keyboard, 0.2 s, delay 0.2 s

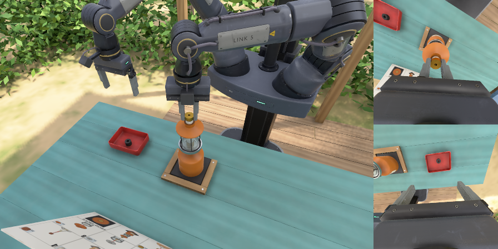R -241 433 600, 0 100 0, -92 0 40, 110. L -9 433 455, 0 100 0, 100 0 -6, 25. Base. Camera 710, -3 72 70, 100 4 0

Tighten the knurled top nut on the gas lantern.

L> r1 e7 x25
